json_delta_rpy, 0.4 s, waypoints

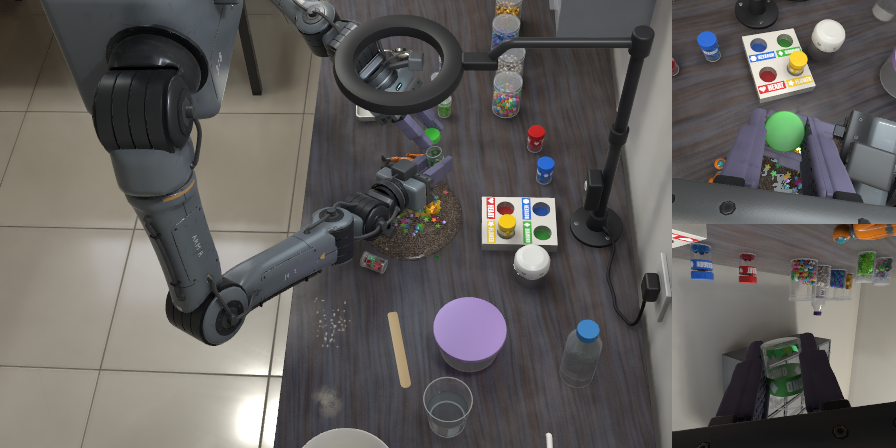R 394 103 116, 59 78 -22, -81 55 -21, 28. L 377 106 191, 64 -29 -71, -41 -91 0, 31. Base. Camera 421 -1015 1498, -12 57 -81, 99 10 -8

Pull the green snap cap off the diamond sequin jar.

{"right": {"position": {"x": -1.6, "y": 7.9, "z": -5.0}, "rotation": {"roll": -23.9, "pitch": -24.8, "yaw": 13.5}, "grip": 0.00}, "left": {"position": {"x": 5.8, "y": 11.3, "z": 10.7}, "rotation": {"roll": 0.1, "pitch": 0.0, "yaw": 0.0}, "grip": 0.00}}
